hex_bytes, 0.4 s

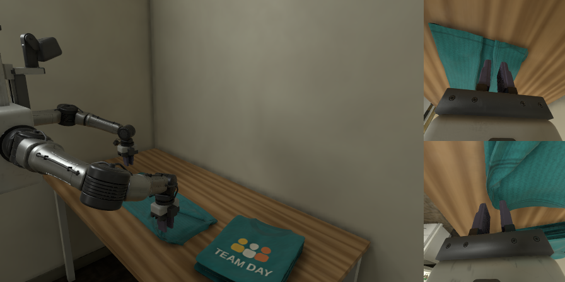R -155 619 929, 0 100 1, 63 -1 78, 22. L -443 589 1474, 0 100 0, 73 0 69, 16. Base. Camera 690, 1 29 96, 100 -3 0

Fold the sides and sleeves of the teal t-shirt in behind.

8698756007F97F8962C3E800800800800800800D42800800800
